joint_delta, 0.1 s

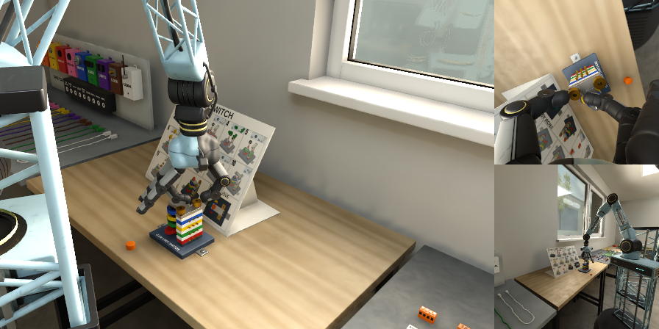R joints 97 25 35 134 -30 29 -120, 246 -416 117, 0 0 -100, 13 99 0, 22, tips 0 -24 158, 30 124 157, 0 21 160, -30 117 163. Torso joints 550. Camera -610 -166 636, 83 -37 -43, -39 -92 3

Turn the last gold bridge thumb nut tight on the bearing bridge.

R560519568501439517285500t500500500i500500500m500500500r500504496
